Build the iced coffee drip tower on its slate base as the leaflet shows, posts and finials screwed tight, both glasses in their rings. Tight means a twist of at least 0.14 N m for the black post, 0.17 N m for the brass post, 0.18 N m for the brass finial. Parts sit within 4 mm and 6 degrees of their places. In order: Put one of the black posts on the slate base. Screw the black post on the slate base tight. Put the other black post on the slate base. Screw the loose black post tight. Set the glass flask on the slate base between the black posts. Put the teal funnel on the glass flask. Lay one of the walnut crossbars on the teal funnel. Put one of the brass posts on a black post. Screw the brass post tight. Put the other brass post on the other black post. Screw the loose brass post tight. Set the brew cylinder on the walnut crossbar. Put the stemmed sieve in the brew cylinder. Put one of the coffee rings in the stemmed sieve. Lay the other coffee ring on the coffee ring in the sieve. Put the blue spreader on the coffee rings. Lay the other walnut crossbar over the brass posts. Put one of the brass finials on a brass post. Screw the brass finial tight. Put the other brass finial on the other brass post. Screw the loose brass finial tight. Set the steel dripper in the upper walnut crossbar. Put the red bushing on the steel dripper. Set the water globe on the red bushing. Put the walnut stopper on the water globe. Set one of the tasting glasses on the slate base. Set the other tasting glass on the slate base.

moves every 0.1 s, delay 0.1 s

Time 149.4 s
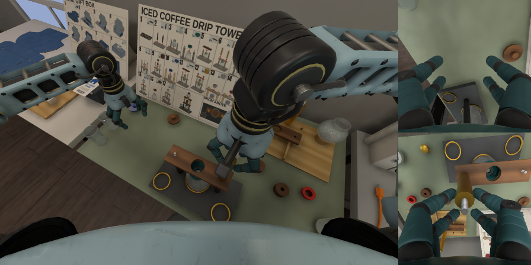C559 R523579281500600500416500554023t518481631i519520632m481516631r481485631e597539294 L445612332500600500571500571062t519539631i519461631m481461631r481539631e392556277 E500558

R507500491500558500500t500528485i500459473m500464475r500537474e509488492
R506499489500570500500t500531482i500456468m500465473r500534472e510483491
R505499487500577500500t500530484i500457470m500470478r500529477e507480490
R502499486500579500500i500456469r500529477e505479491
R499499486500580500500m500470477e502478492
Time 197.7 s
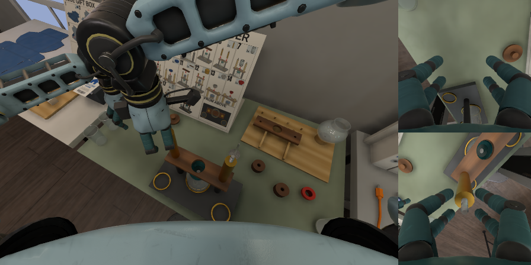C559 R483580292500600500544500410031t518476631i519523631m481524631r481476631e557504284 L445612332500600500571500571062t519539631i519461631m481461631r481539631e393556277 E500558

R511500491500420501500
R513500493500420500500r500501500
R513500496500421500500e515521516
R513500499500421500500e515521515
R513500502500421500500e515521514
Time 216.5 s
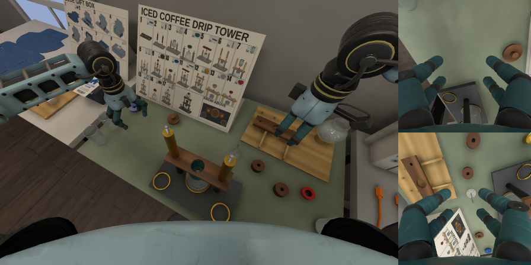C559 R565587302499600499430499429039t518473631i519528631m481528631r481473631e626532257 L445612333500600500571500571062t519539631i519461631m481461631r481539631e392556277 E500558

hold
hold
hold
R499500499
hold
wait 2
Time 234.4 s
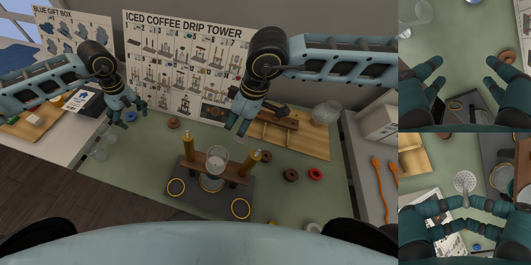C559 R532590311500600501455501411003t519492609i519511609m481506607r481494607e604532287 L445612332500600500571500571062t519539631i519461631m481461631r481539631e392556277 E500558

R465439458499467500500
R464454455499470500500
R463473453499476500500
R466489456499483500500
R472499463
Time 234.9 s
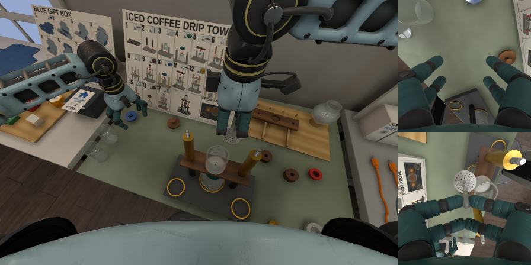C559 R518570294501600502495502400003t519492609i519511609m481506607r481494607e592523291 L445612332500600500571500571062t519539631i519461631m481461631r481539631e392556277 E500558

R481504473
R490503483
R496502492
hold
hold
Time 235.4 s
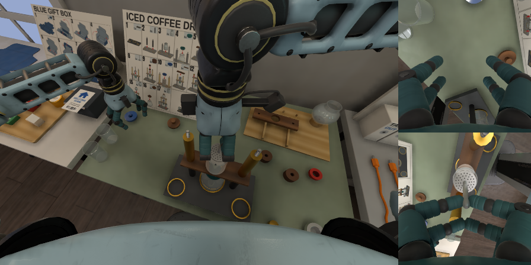C559 R512571286501600501500501400003t519492609i519511609m481506607r481494607e587521292 L445612332500600500571500571062t519539631i519461631m481461631r481539631e392556277 E500558

hold
R501501499499500500500
R501503499498500500500
R501505500
R501506500498500500500
R501506500498500500500
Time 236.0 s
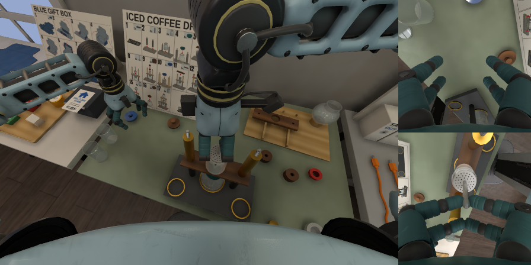C559 R512572286500600499500499400003t519492609i519511609m481506607r481494607e587522293 L445612332500600500571500571062t519539631i519461631m481461631r481539631e392556277 E500558

R501506500t500503499i500494497m500498499r500502499e501501500
R501505500t500502499i500496498m500500499r500500499
R501505499t500502499m500501500r500500499
R501505499m500499500r500501500
R501506499m500499500r500501500
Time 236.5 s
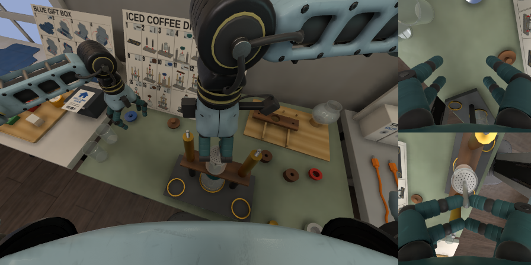C559 R512574286501600497500497400004t519492609i519512610m481507607r481493607e588523293 L445612332500600500571500571062t519539631i519461631m481461631r481539631e392556277 E500558

R501507499
R501507499
R501507498
R501507498
R501507498
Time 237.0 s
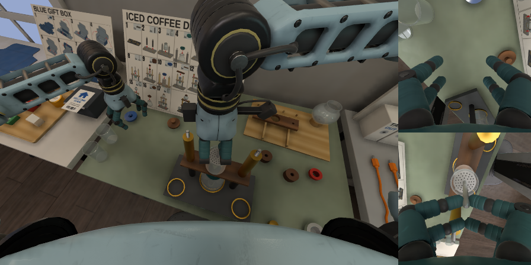C559 R512577286501600497500497400004t519492609i519512610m481507608r481493608e588524293 L445612332500600500571500571062t519539631i519461631m481461631r481539631e392556277 E500558

R501507499
R501507499
R501507499
R500507499
R500507499
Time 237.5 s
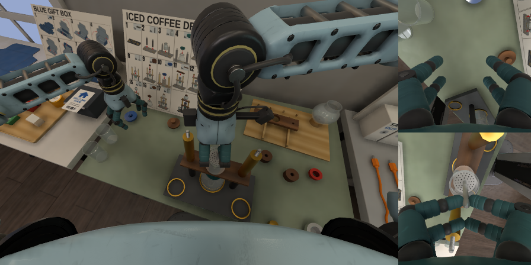C559 R512580286501600497500497400004t519492609i519512610m481507608r481493608e588525294 L445612332500600500571500571062t519539631i519461631m481461631r481539631e392556277 E500558

R501507499
R501507499
R501507499
R501507499
R501508499
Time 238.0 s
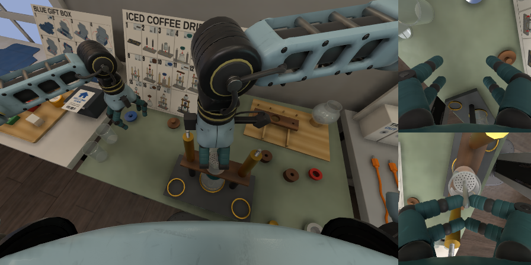C559 R512583286501600497500497400004t519492609i519512610m481507608r481493608e588526294 L445612332500600500571500571062t519539631i519461631m481461631r481539631e392556277 E500558

R501508499
R501507499
R501507499
R500507499
R500507499
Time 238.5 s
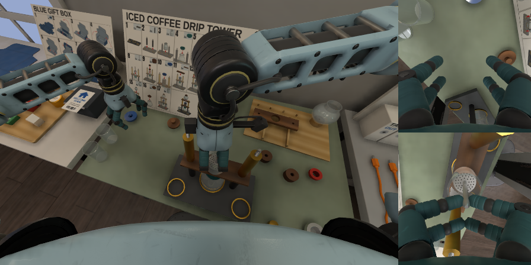C559 R512587286501600497500497400004t519492609i519512610m481507608r481493608e588528295 L445612332500600500571500571062t519539631i519461631m481461631r481539631e392556277 E500558

R500507499
R501507499
R501507498
R501507498
R501506499
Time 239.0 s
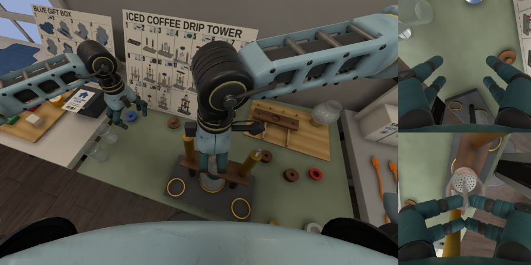C559 R512589286500600497500497400004t519492609i519512610m481507608r481493608e587529295 L445612332500600500571500571062t519539631i519461631m481461631r481539631e392556277 E500558

R501504499
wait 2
Rt500502499i500497498
Rt500501500i500499500m500499500r500501500
Rt500499500i500501500m500501500r500499500
Rt500496500i500503500m500504500r500497500
Rt500494500i500505500m500506500r500494500
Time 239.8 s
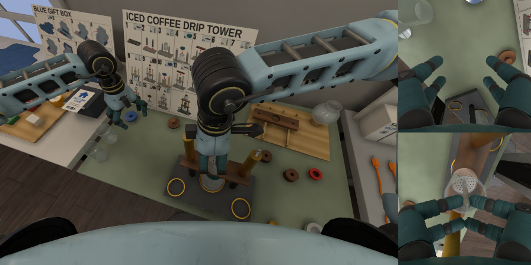C559 R512591286501600497500497400006t519491609i519513610m481508608r481492608e587529296 L445612332500600500571500571062t519539631i519461631m481461631r481539631e392556277 E500558

Rt500488499i500511499m500511500r500489500
Rt500491500i500507500m500509501r500490501
Rt500495500i500503500
hold
hold
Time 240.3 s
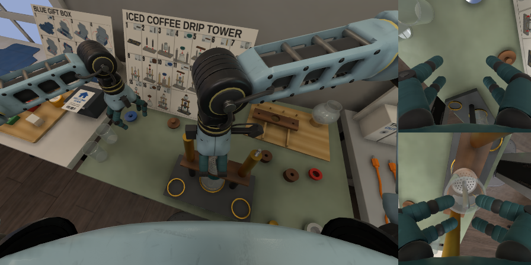C559 R512591286501600497500497400023t519480609i519520609m481519609r481481609e587529296 L445612332500600500571500571062t519539631i519461631m481461631r481539631e392556277 E500558

Ri500499499m500501500
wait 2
R501495499
R501489499
R501481499
R501477499
R501481499
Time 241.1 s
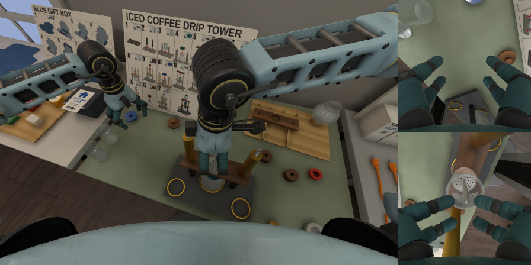C559 R512587286500600497500497400023t519480609i519520609m481519609r481481609e587528295 L445612332500600500571500571062t519539631i519461631m481461631r481539631e392556277 E500558

hold
hold
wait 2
Ri500500501
Rt500495507i500505507m500505507r500495507
Rt500482518i500519519m500520519r500480519
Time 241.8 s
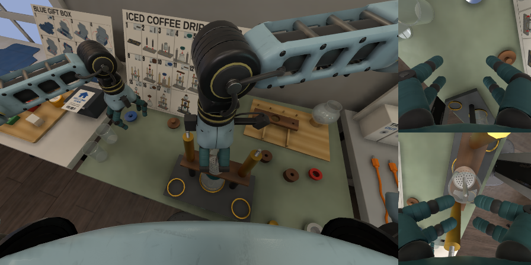C559 R512584286501600497500497400023t519480609i519520609m481519609r481481609e588527294 L445612332500600500571500571062t519539631i519461631m481461631r481539631e392556277 E500558

Rt500466521i500536522m500536522r500464522
Rt500461514i500537516m500537516r500463516
Rt500474505i500531505m500530505r500469505
Rt500485500i500517500m500517500r500483500
hold
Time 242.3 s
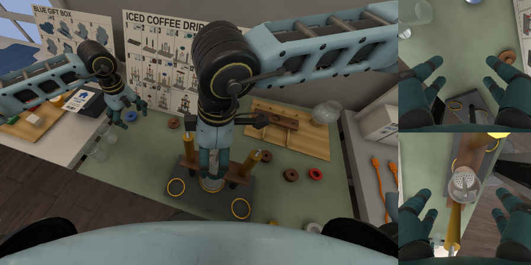C559 R512584286501600497500497400108t518438631i519561632m481561632r481439632e588527294 L445612332500600500571500571062t519539631i519461631m481461631r481539631e392556277 E500558

hold
R507491503t500506500i500494500m500494500r500506500
R514483508t500512500i500488500m500488500r500512500
R519476519t500511500i500488500m500488500r500512500
R521476530501499500500t500511500i500489500m500489500r500511500
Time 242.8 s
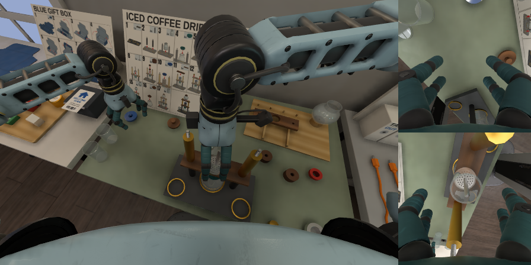C559 R513582287500600497500497400105t518440632i519561632m481560631r481439631e590526293 L445612332500600500571500571062t519539631i519461631m481461631r481539631e393556277 E500558

R523482540t500511500i500489500m500489500r500511500
R526491545t500511500i500489500m500489500r500511500
R534507544501500500500t500501500i500496500m500496500r500504500
R541521538t500505500i500490500m500490500r500510500
R549538529502501500500t500500499i500499500m500499500r500501500
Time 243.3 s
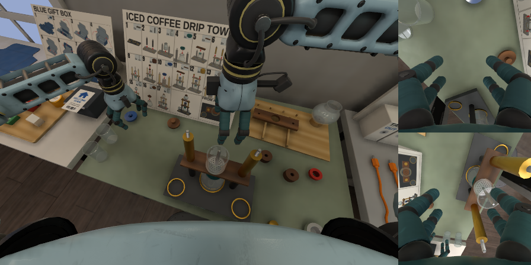C559 R524577304500600498501498400075t518454632i519545631m481545631r481455631e600530289 L445612332501600500571500571062t519539631i519461631m481461631r481539631e392556277 E500558

R554551520t500505500i500495500m500494500r500506500e540527477
R556561511502500499500t500501500i500501500m500501500r500499500
R556566505t500501500
R554569500
R552570497
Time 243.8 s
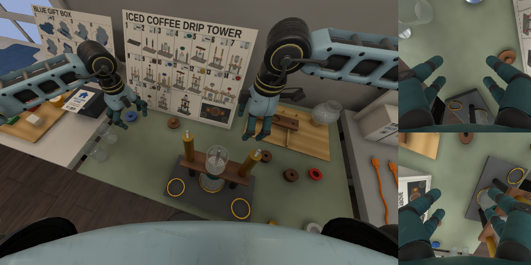C559 R545598312500600499501499400069t518457631i519542632m481542631r481458632e616542278 L445612332500600500571500571062t519539631i519461631m481461631r481539631e392556277 E500558

R550570495
R548568493
R543563493
R537555493
R527543495
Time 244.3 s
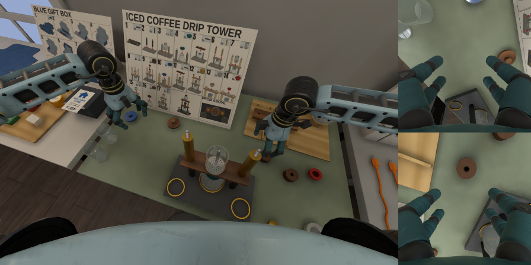C559 R564625310500600499501499400069t518457631i519543632m481542631r481457632e625552266 L445612332500600500571500571062t519539631i519461631m481461631r481539631e392556277 E500558

R519532496501500500500e504504492
R511519498e501502497
R505509499
R502503499
hold
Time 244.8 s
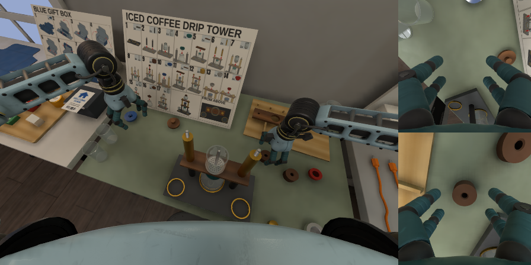C559 R570635310500600500501500400069t518457631i519543632m481542631r481457632e626554264 L445612332500600500571500571062t519539631i519461631m481461631r481539631e392556277 E500558

hold
hold
R499510499t500512500i500489500m500489500r500511500
R499519499
R500523499501501499500t500512500i500489500m500489500r500511500
R500518500t500512500i500488500m500488500r500512500
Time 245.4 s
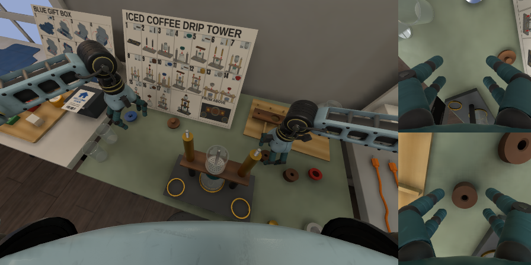C559 R570639310500600500501500400051t518467631i519535632m481534632r481466632e625555265 L445612332500600500571500571062t519539631i519461631m481461631r481539631e392556277 E500558

R500511499t500512500i500487500m500488500r500512500
R500504499500500500500t500512499i500487499m500487499r500513499
Rt500502500i500496499m500496499r500504499
R500500499t500505498i500491497m500491497r500509497
Rt500510496i500484494m500483494r500516494
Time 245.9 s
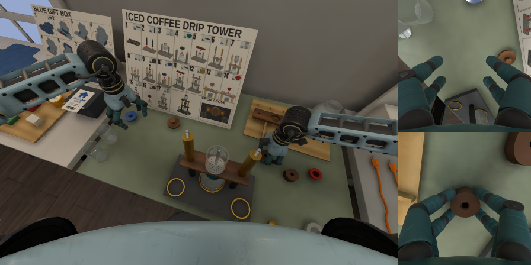C559 R571643310500600500500500400028t519479631i519523632m481524632r481477632e625556266 L445612332500600500571500571062t519539631i519461631m481461631r481539631e392556277 E500558

Rt500513495i500481493m500480493r500520493
Rt500508498i500488496m500487496r500512496
hold
R500497499r500510497
R500493499i500489497
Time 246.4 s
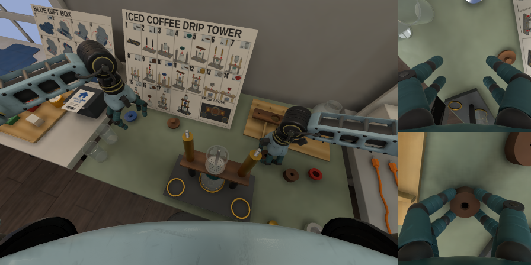C559 R571643310500600500500500400024t519481630i519521630m481521631r481480630e625556266 L445612332500600500571500571062t519539631i519461631m481461631r481539631e392556277 E500558

R497486499
R493478499
R484465498
R474452498
R465440496500499500500t499509497i500488496m500486495r500512496e493482516
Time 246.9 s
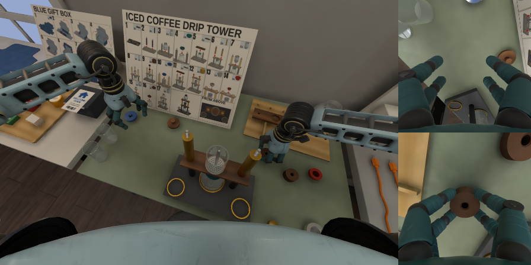C559 R568635309500600500500500400024t519480631i519520630m481521631r481480630e625554266 L445612332500600500571500571062t519539631i519461631m481461631r481539631e392556277 E500558

R458431496500498500500t499510496i500486495m500484494r500514495e488478522
R455426495500496500500t499511495i500485494m500482493r500516494e482474527
R453425494499495500500t499511496e479473530
R453424492499495500500e474470531
R453424491499494500500i501486495r501514495e471466530
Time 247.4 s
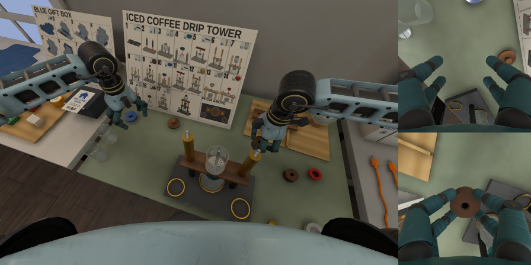C559 R551608308500600501504501400022t519481630i519519630m481521631r481481630e619544276 L445612332500600500571500571062t519539631i519461631m481461631r481539631e392556277 E500558

R452425488499493500500
R451427484499492500500
R452436478499491500500
R453448471499491500500
R457465464499491501500i501488496m501482493r501514495
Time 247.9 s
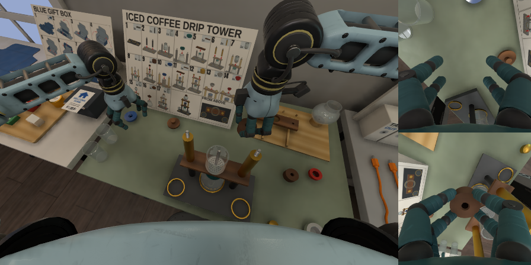C559 R532579303501600501514501401021t519481630i519518630m481521630r481481630e605530286 L445612332500600500571500571062t519539631i519461631m481461631r481539631e392556277 E500558

R460480459499491501500
R466493459499492501500
R473501465500493501500
R481504475
hold
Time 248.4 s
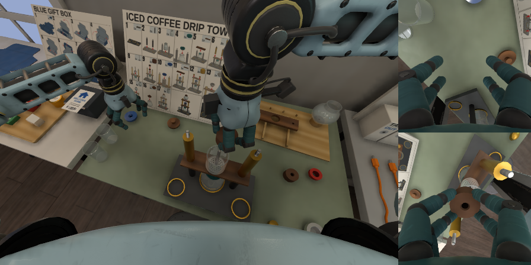C559 R519573289501600501524501403020t519481630i519517630m481521630r481482630e595524290 L445612332500600500571500571062t519539631i519461631m481461631r481539631e392556277 E500558

R496501493499499500500
Rt499507498i501495498m501488496r501506498
Ri501495498m501487496r501505498
Ri501495499m501486496r501505499
R501500499i501495499m501486496r501506499
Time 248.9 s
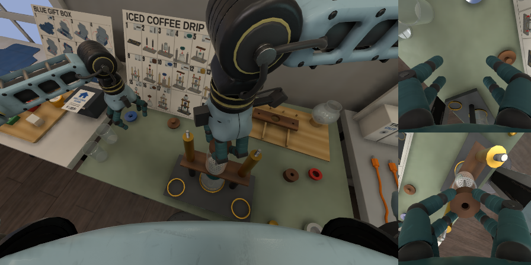C559 R516574286501600500526500403021t519481630i519518630m481522631r481482630e592524291 L445612332500600500571500571062t519539631i519461631m481461631r481539631e392556277 E500558

R501502500e502499499
R501505500
R502506500
R502507500499500500500
R502506500i501495498m501486495r501505498
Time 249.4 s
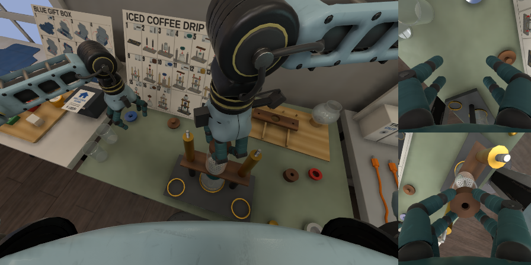C559 R516575286501600500526500403021t519481630i519517630m481522631r481483630e592524291 L445612332500600500571500571062t519539631i519461631m481461631r481539631e392556277 E500558

R501506500
R501506499
R500506499i501494498m501486495r501506498
R500506499i501494499m501486496r501507498
R501506499i501494498m501487496r501507498
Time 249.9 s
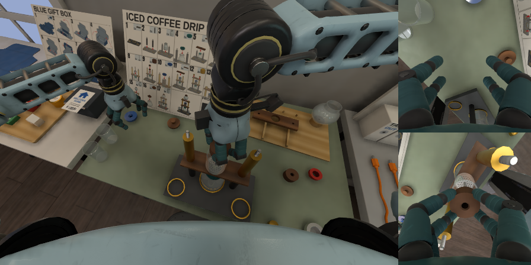C559 R517578286501600499526499403022t519481630i519518630m481521631r481481630e592525292 L445612332500600500571500571062t519539631i519461631m481461631r481539631e392556277 E500558

R501506499i501493498m501487496r501508498
R501507499i501492497m501487495r501508497
R501507499i501492497m501487495r501509497
R501507499i501491497m501487495r501509497
R501507499i501491497m501487496r501510497
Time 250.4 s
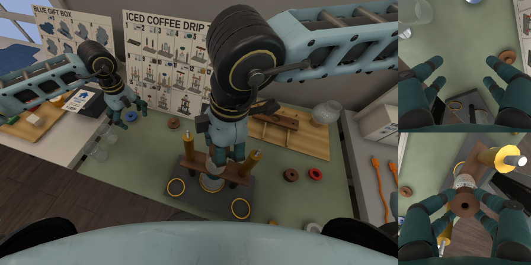C559 R517581286501600499526499403024t519481630i519520630m481521630r481479631e592526292 L445612332500600500571500571062t519539631i519461631m481461631r481539631e392556277 E500558

R500507498i501491497m501487496r501510497
R500508498i501491497m501487496r501510497
R500508498i502491498m501487496r502510497
R501507499i502491498m502487496r502510497
R501507499i502491498m502487496r502510497
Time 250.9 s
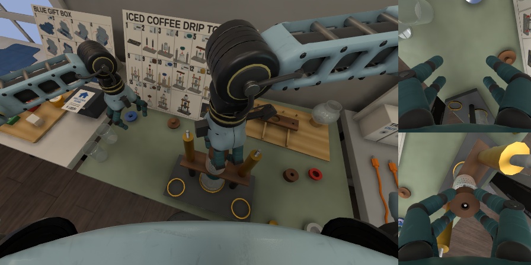C559 R516584286501600499526499403024t519481630i519520630m481521630r481479631e592528293 L445612332500600500571500571062t519539631i519461631m481461631r481539631e392556277 E500558

R501506499i502490497m502487496r502510497
R501505499i502490497m502487496r502510497
Ri502490497m502487496r502510497
Ri502490497m502487496r502510497
Ri502490497m502487496r502510497
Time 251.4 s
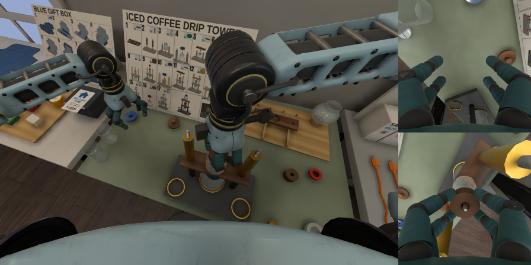C559 R517586286501600499526499403024t519481630i519520630m481521630r481480631e592528293 L445612332500600500571500571062t519539631i519461631m481461631r481539631e392556277 E500558

Ri502490497m502487496r502510497
Ri502490497m502487496r502510497
Ri502490497m502487496r502510497
Ri502490497m502487496r502510497
Rt499505498i501494498m501492497r501507498
Rt500501500i500499500m500498500r500502500
Rt500498500i500502500m500502500r500498500
Rt500496500i500503500m500503500r500496500
Rt500493500i500505500m500506500r500492500
Rt499490500i500508500m500509500r500490500
Rt499492501
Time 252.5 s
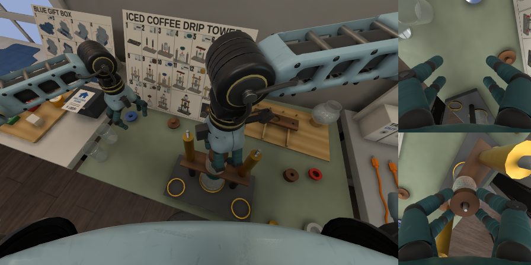C559 R517586286501600499526499403037t519473630i519527631m481527631r481473631e592529293 L445612332500600500571500571062t519539631i519461631m481461631r481539631e392556277 E500558

Rt499496501i500504500m500504500r500496500
Rm500501500
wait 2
R500494499t500491500i500509500m500508500r500492500
R501487500t500488500i500512500m500511500r500488500
R501478503
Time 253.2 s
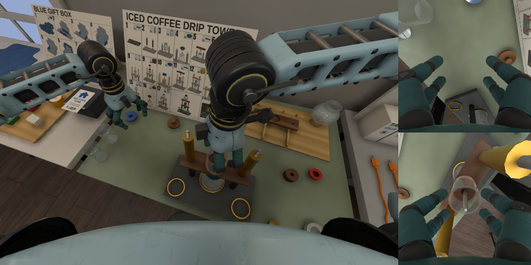C559 R516585286501600499526499403053t518465631i519534631m481534631r481466631e592528293 L445612332500600500571500571062t519539631i519461631m481461631r481539631e392556277 E500558

R502472509
R506471519
R512475529
R526487536
R540501539
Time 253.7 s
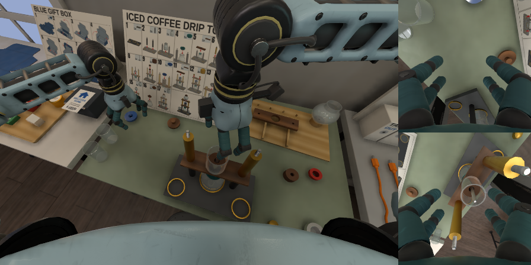C559 R520575295501600499526499403069t518457631i519542631m481542631r481458631e595527291 L445612332500600500571500571062t519539631i519461631m481461631r481539631e393556277 E500558

R556519535501500501500
R568534529e554528467
R575546519
R576554509
R573559499
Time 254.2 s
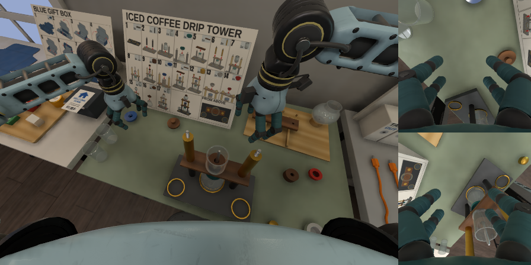C559 R541585306499600499526500403069t518457631i519542631m481542631r481457631e611535282 L445612332500600500571500571062t519539631i519461631m481461631r481539631e392556276 E500558

R570563490
R566565483
R564567477
R560567473
R557567470
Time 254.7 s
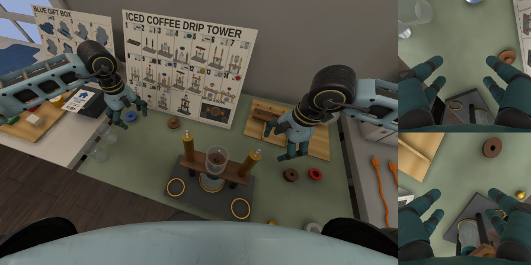C559 R569611302499600499526500403069t518457631i519542631m481542631r481457631e628548258 L445612332500600500571500571062t519539631i519461631m481461631r481539631e392556277 E500558

R551561470
R544554472
R535542477
R526531483
R515518490
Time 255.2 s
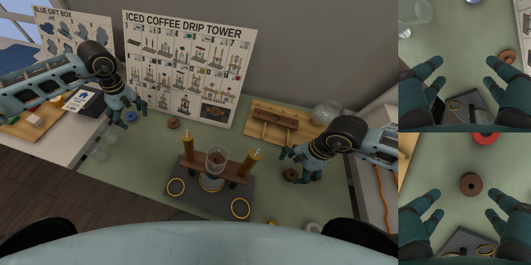C559 R587633292499600499526500403069t518457631i519542631m481542631r481457631e632553237 L445612333500600500571500571062t519539631i519461631m481461631r481539631e392556277 E500558

R507509495
hold
hold
hold
R500509499t500506500i500494500m500494500r500507500
R500517499t500512500i500488500m500488500r500513500
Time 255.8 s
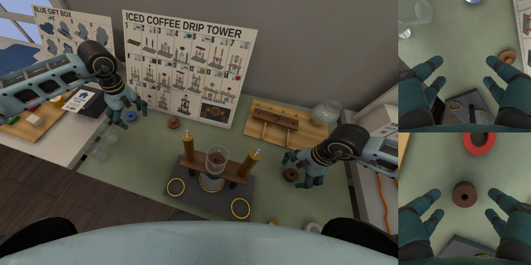C559 R590636291500600500526500403069t518457631i519542631m481542631r481457631e633553234 L445612333500600500571500571062t519539631i519461631m481461631r481539631e392556277 E500558

R500520499t500512500i500488500m500488500
R500516500t500512500i500488500m500488500r500512500
R500509499t500512500i500488500m500488500r500512500
Rt500512500i500488500m500488500r500512500
R499501499i500488500m500488500r500511500
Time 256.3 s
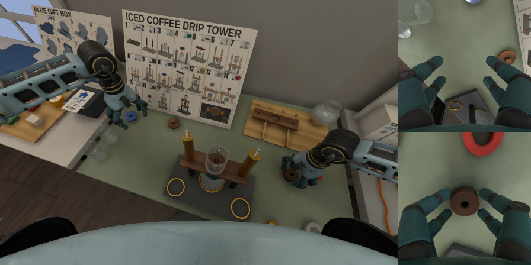C559 R590643291500600499526500403038t518474631i519528631m481527631r481473631e632553237 L445612333500600500571500571062t519539631i519461631m481461631r481539631e392556277 E500558

Rt500501500i500499500m500499500r500501500
Rt500505498i500493498m500493498r500507498
Rt500510496i500485495m500485495r500515495
Rt500514495i500480492m500480492r500520493
R500500499r500519493
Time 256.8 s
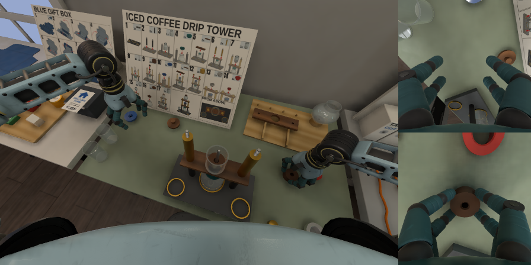C559 R590643291500600500526500403026t519480631i519522631m481522631r481478631e632554237 L445612333500600500571500571062t519539631i519461631m481461631r481539631e392556277 E500558

R500498499t500511496
R500494499
R498486500
R494477501
R486466505
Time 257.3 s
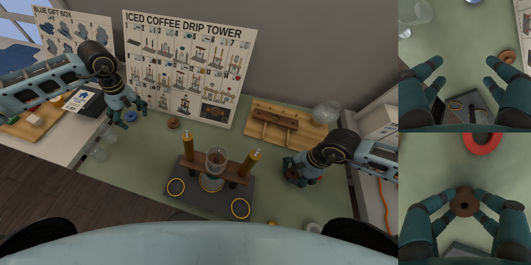C559 R590640291500600500526500403024t519481630i519521630m481520630r481479630e632553236 L445612333500600500571500571062t519539631i519461631m481461631r481539631e392556277 E500558

R476454509
R465444513
R456437516500500500500
R450434517e494491548 Le499500500
R446433517e489485557
